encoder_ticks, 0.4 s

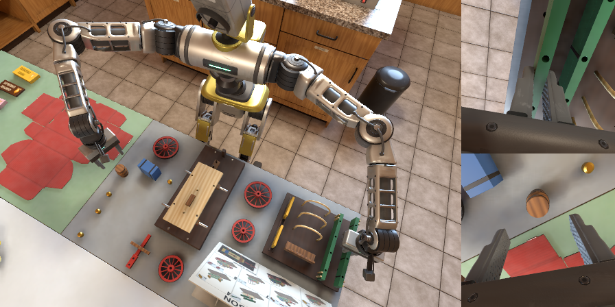R joints 111 57 -125 102 -82 71 -27, 440 -301 119, 0 0 -100, 92 -38 0, 70. L joints 94 66 -121 53 -72 69 -23, 444 582 62, 0 0 -100, -11 -99 0, 11. Torso joints 382. Base. Camera 697 235 953, -45 -14 -88, -34 94 2
3311,2696,622,3209,1114,2853,1737,70,3116,2795,671,2653,1233,2835,1788,11,382,0,0,2048

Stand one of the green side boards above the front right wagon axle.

3297,2702,642,3209,1106,2863,1738,70,3314,2852,642,2884,1142,2950,1971,0,382,0,0,2048
